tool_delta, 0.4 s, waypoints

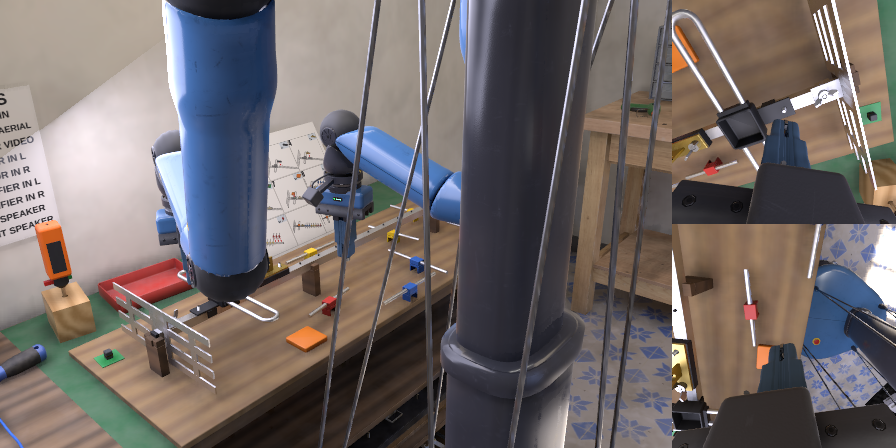R -3 496 1071, 0 100 0, 89 0 -45, 2. L -273 501 999, 0 100 0, -97 0 -23, 2. Base. Camera 666, -2 38 92, 100 4 0

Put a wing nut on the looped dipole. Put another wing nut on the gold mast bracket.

R501475501500500417498 L498500523500500498498 B500500500
